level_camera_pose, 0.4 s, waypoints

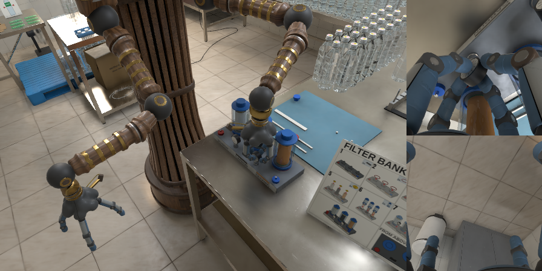R -506 932 532, 0 100 0, 27 0 -96, 195, tips 0 -110 179, 109 0 179, 0 109 179, -109 0 179. L 148 831 735, 0 100 1, -58 -1 82, 35, tips 0 26 178, 17 -1 176, 0 -28 178, -16 0 176. Base. Camera 924, -6 69 72, 100 8 0
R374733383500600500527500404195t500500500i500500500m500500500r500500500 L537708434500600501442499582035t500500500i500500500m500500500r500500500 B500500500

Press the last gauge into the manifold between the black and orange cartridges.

L537711434500600501442499582020t500476486i489499494m500535477r511500493
